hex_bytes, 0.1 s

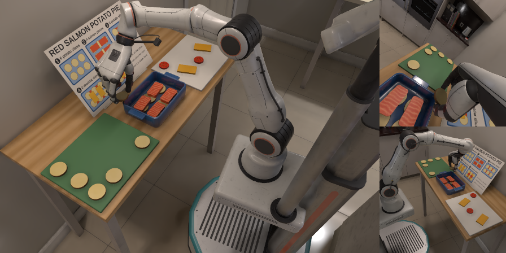R -236 809 814, -2 100 0, -50 -2 -86, 32, tips 21 29 177, 21 102 178, 9 62 96, -14 58 86, -30 57 78. Base. Camera 909, 2 77 63, 100 -3 0

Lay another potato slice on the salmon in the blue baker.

8816E27F680E8057F9E06800800800800800800800800800800800800800800800800800800
